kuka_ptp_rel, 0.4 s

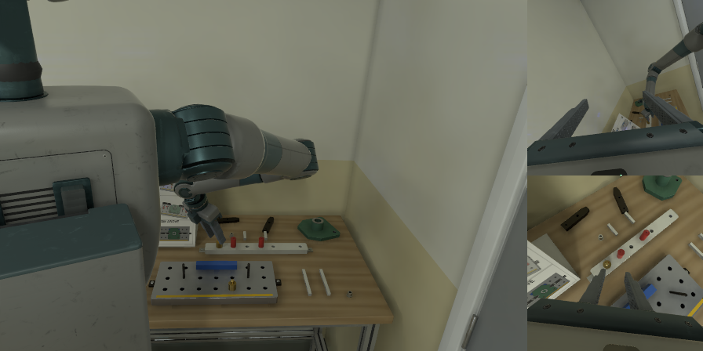R joints 54 57 -86 109 41 -88 -51, 524 -446 87, 14 -41 -90, -94 -35 1, 45. L joints 50 17 -6 106 101 -82 134, 597 50 616, 4 -100 -7, -94 -1 -35, 128. Torso joints 930. Base. Camera -497 -53 805, 80 -44 -41, -46 -89 6

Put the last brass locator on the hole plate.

R: PTP_REL {A1 -0.03, A2 -1.20, A3 0.00, A4 -2.95, A5 -0.46, A6 1.48, A7 -2.02}
R: GRIP(41.7)
L: PTP_REL {A1 -0.02, A2 0.02, A3 0.01, A4 0.11, A5 0.00, A6 0.01, A7 0.07}
